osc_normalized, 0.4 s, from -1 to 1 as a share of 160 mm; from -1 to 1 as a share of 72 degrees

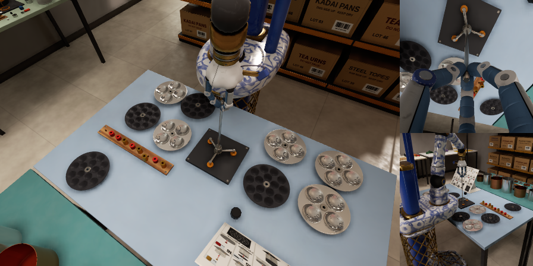R 408 163 1077, 0 -1 -100, 99 -17 0, 2, tips 0 -9 147, 7 6 147, -7 6 147. Base. Camera 783 338 1515, -48 -33 -82, -53 85 -3

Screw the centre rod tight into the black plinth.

[0.002, 0.002, 0.000, -0.001, 0.000, -0.647, 1.00, 0.000, 0.000, 0.000, 0.000, 0.000, 0.000, 0.000, 0.000, 0.000, 0.000, 0.000, 0.000]
